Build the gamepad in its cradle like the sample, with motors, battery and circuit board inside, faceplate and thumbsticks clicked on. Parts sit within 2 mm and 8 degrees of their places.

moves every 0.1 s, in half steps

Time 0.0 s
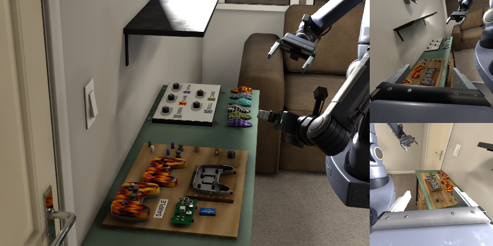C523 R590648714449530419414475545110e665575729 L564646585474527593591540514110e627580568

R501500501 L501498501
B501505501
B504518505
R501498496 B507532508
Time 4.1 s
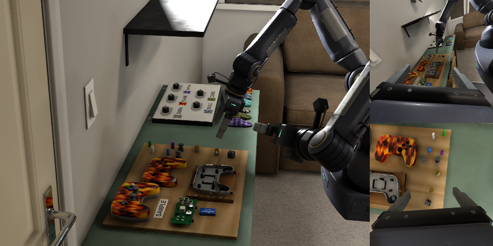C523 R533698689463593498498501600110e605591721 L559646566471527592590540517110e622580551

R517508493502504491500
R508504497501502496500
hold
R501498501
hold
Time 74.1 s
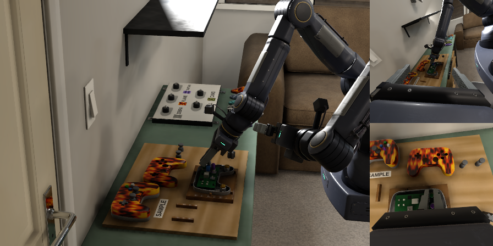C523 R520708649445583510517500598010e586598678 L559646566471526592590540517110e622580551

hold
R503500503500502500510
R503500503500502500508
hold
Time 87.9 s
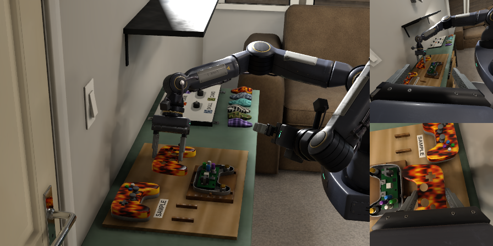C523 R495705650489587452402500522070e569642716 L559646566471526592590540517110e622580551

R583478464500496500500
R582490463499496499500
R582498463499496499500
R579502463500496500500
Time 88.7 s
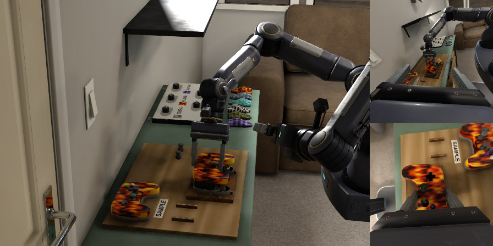C523 R523705637491587452402500518070e575630723 L560646566471526592590540517110e622580551

hold
hold
R501510501
R503520500
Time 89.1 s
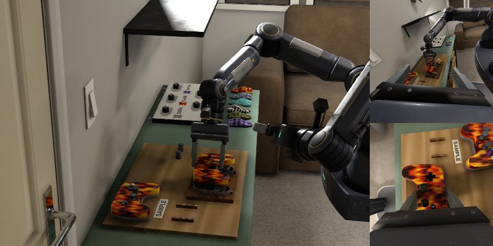C523 R523706637492587452402500518070e575631723 L560646566471526592590540517110e622580551

R501522501
R501516501
R501512501
R501506501
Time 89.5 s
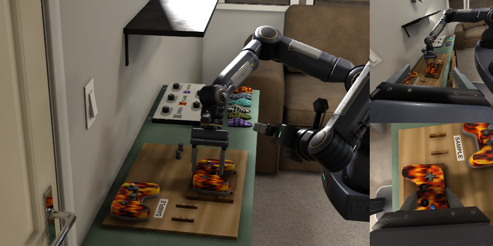C523 R523710637492587452402500518070e574633723 L559646566471527592590540517110e622580551

R501502501
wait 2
R501508501
R501516501
R501524501
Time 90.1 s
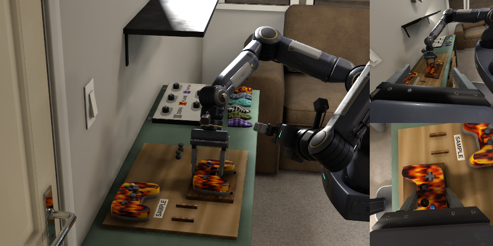C523 R523711637492587452402500518070e574634722 L560646566471526592590540517110e622580551

R503530503
R503532503
hold
hold
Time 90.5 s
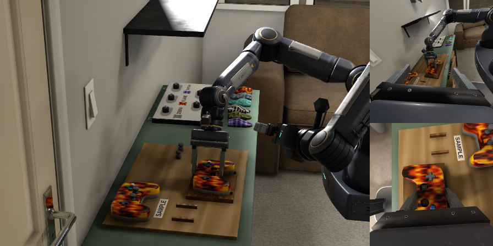C523 R523711636491587451402500518070e574635723 L560646566471526592590540517110e622580551

R502516504
R503504503503500500512
R501500501
hold
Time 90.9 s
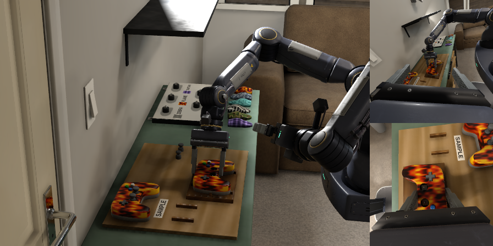C523 R523711636492587451402500517070e574634723 L559646566471527592590540517110e622580551

hold
hold
R503498503
hold
hold
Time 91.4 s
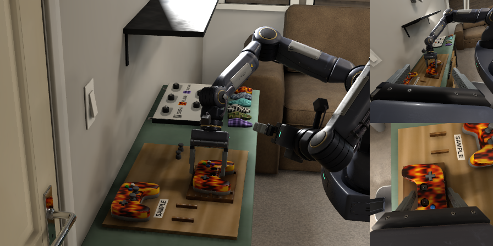C523 R523711637492587452402500518082e574634723 L560646566471527592590540517110e622580551

hold
R501474501
R499452504500502500460
R491456522500514500460
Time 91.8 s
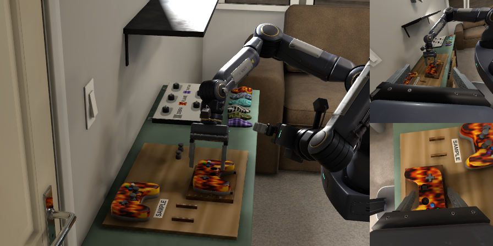C523 R522706637491587452402500518082e575631723 L559646566471526592590540517110e622580551

R481478542500526500460
R473492557500532500500
R468498563499536501500
R467498564499538501465e522470514
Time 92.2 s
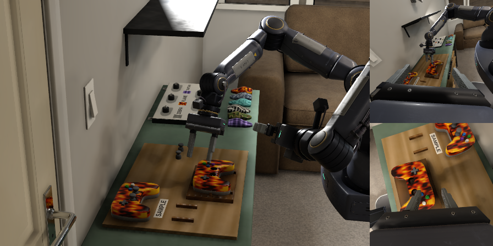C523 R516704650479587455410500543045e579626728 L559646566471526592590540517110e622580551

R468498565500540500500e520470510
R469500564500538500500e516478509
R468508568499538501500
R468512565499538501500
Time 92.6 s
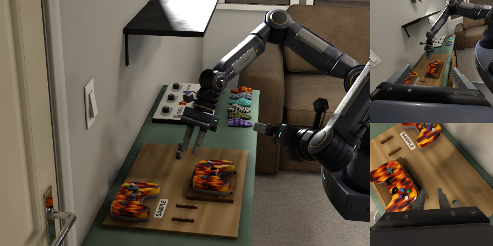C523 R509705664467587463426501567031e583621730 L560646566471527592590540517110e622580551

R468512565501538501500
R469510564501538501500
R472512564500538500500
R475512555499532501500
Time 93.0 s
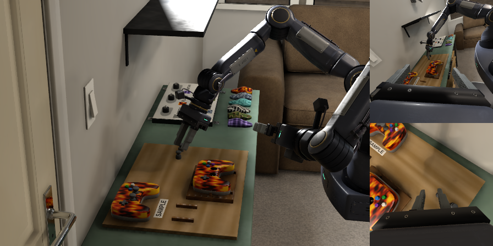C523 R502708678458587474448501586031e585618729 L560646566471527592590540517110e622580551

R482508538500522503500
R493504520
R500500508500504500500
hold
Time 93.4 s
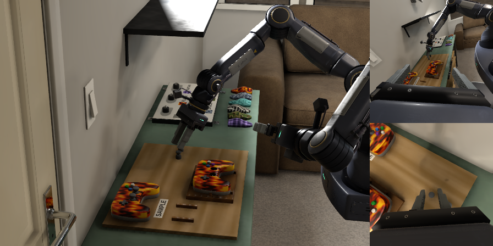C523 R500709682455586477455500589031e585617728 L560646566471527592590540517110e622580551

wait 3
R501498499
hold
hold
R503500500
hold
hold
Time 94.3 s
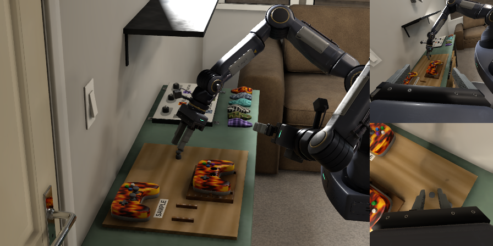C523 R500709681455586477455500589031e584617728 L560646566471527592590540517110e622580551

R501512501
R503526500
R501524499
R500516500
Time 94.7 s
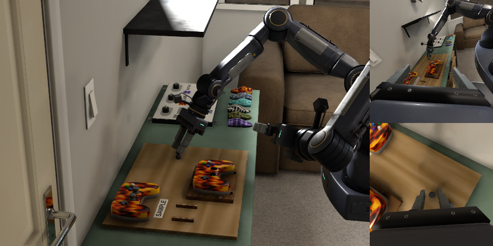C523 R500713681455586477455500589031e583619728 L559646566471527592590540517110e622580551

R501508501
hold
hold
R501498501500500500469
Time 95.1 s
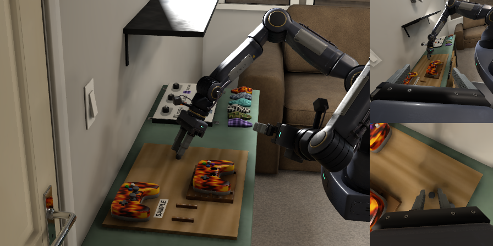C523 R500714681455586477455500589031e583619728 L560646566471527592590540517110e622580551

hold
hold
R503498500
hold
hold
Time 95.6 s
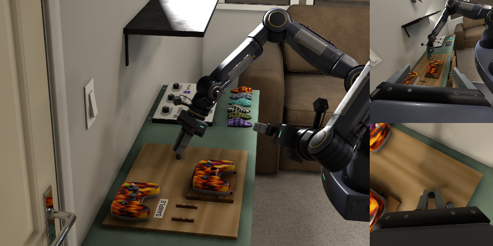C523 R500714681455586477455500589015e583619728 L560646566471527592590540517110e622580551

hold
hold
R501464501
R504432496500502500500
R518440474500510500500
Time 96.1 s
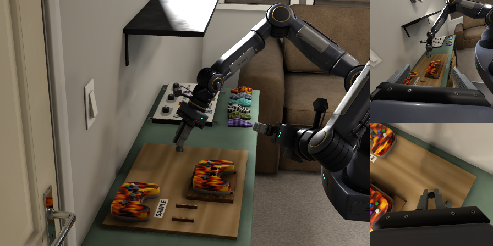C523 R501705680455586478457500590015e585616728 L560646566471527592590540517110e622580551

R530468446500520500500
R536480430500526500500e503430401
R541482421500530500500e507432382
R544482418500532500500e512444382
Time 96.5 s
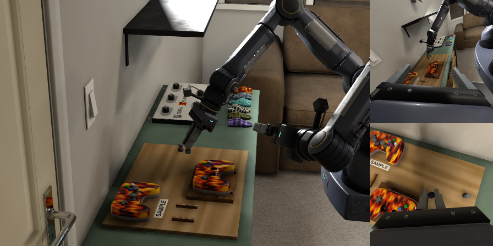C523 R509701664451586487475500597015e586601709 L560646566471526592590540517110e622580551

R545482420500532500500e515456387
R547486418500534500500e517468391
R547490418500534500500e516480399
R547500418501532499500e515492403
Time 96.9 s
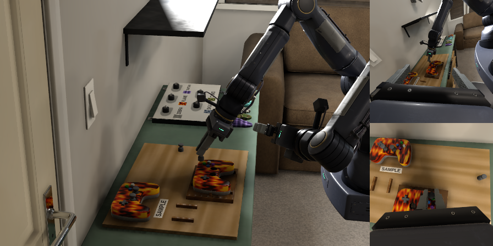C523 R518699646450586500499500600015e590594685 L559646566471526592590540517110e622580551

R545506420500532500500
R538510434500526500500
R529508453500520500500
R516504477
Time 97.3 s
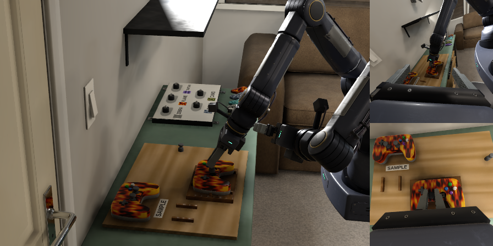C523 R525701633451586509517499599015e592595669 L559646566471526592590540517110e622580551

hold
hold
hold
hold
R503504500
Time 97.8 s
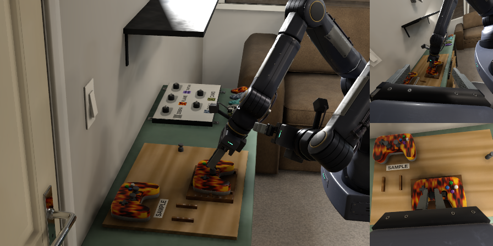C523 R525701633451587509517500599015e592595668 L559646566471527592590540517110e622580551

R501508501
R501512501
R501514501
R501516501
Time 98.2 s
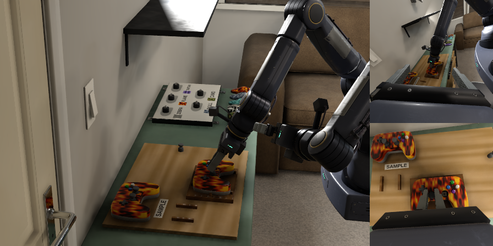C523 R525704633451587509517500599015e591596666 L559646566471526592590540517110e622580551

R501516501
R504518501
R504520501
R504518501
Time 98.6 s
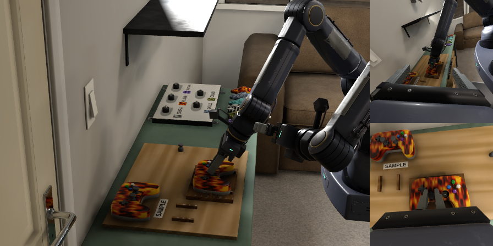C523 R525705633450586509517500598015e591597665 L560646566471526592590540517110e622580551

hold
hold
R503510503
R503502503498500496510
R504500501
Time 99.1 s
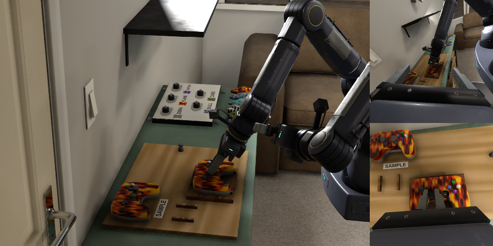C523 R525705633450586509517500598015e591597665 L559646566471526592590540517110e622580551

hold
R503500500500500500500
hold
hold
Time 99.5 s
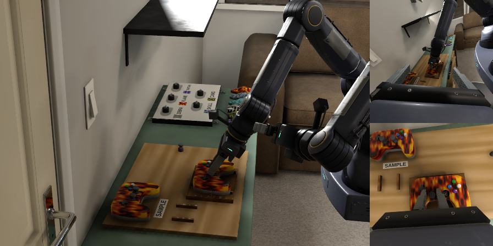C523 R525706632451587509517500598025e591597665 L559646566471526592590540517110e622580551

hold
R503498503
R503496503
R501480501
R499468507500500500506
R490472534
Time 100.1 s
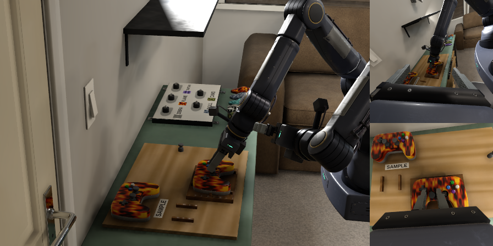C523 R525702633451587509517500598025e592595668 L560646566471526592590540517110e622580551

R481488563500498500500
R472496582500496500500
R468498592500494500500
R467500594
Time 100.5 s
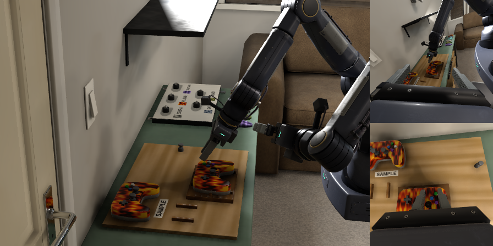C523 R519701649451587508515500599031e591594679 L559646566471526592590540517110e622580551

R468504595500496500500
R468508592500494500500
R468510592499494501500
R468512592499496501500
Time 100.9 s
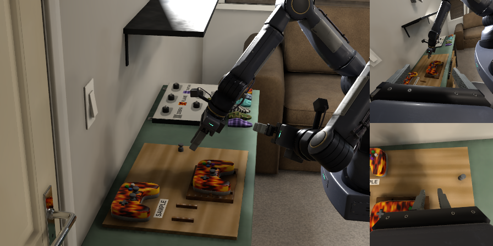C523 R512702669450587505511500599031e588595694 L559646566471526592590540517110e622580551

R468516592500496500500
R469518591500496500500
R471520587500496500500
R475518572500496500500
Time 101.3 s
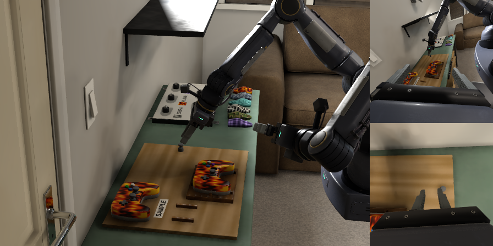C523 R505707689451587504508500600031e586601708 L559646566471527592590540517110e622580551

R484514553
R492508530
R498502509
hold
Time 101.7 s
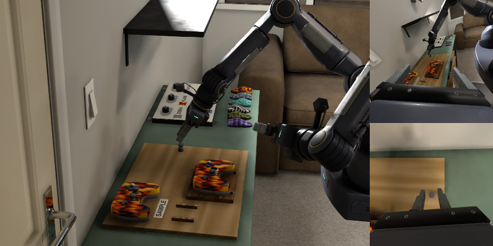C523 R502709696451587503507500600031e585605714 L560646566471527592590540517110e622580551

hold
R503512500
R503524500
R503526500
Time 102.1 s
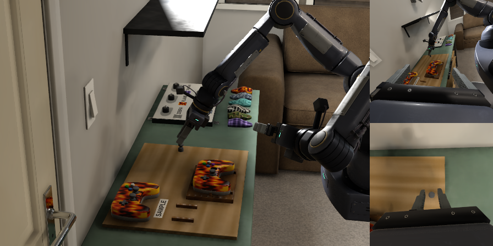C523 R502712696451587503507500600031e584606713 L560646566471527592590540517110e622580551

R501516501
R503508500
hold
hold
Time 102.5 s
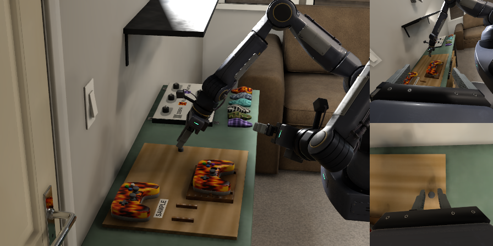C523 R502714696451587503507500600031e583607712 L559646566471527592590540517110e622580551

R501498501500500500469
hold
hold
hold
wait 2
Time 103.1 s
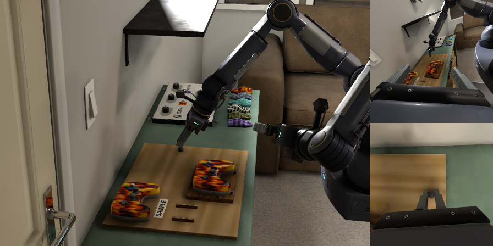C523 R502714696451587503507500600016e583607712 L560646566471527592590540517110e622580551

hold
hold
R501464501e516484506
R504432496
R518440468
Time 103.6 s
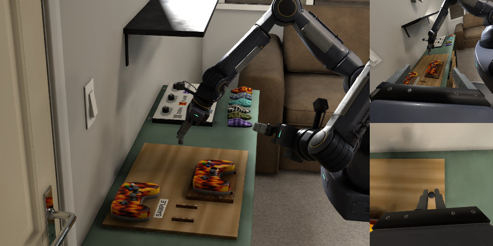C523 R502707696450587503507500600016e586603713 L559646566471527592590540517110e622580551

R531466442500504500500
R537480420
R542480411500506500500
R546484410500506500500
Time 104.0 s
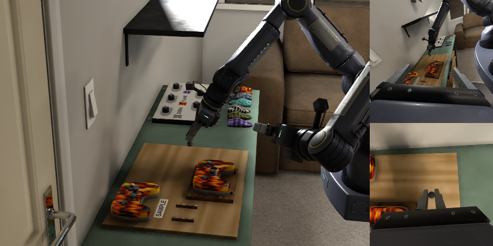C523 R511701677451587505510500599016e590596702 L559646566471527592590540517110e622580551

R545488408500506500500
R545490408500506500500
R546490407500506500500
R545490408500504500500
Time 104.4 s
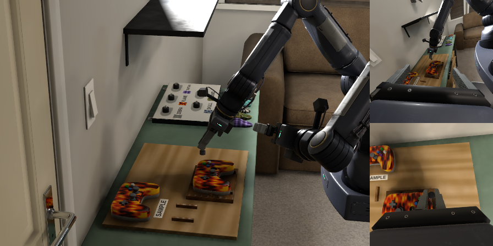C523 R520699657451587507515500599016e592592687 L559646566471526592590540517110e622580551

R546494410500504500500e514494434
R537506429500504500500e508500440
R527516449
R513512474499502499500
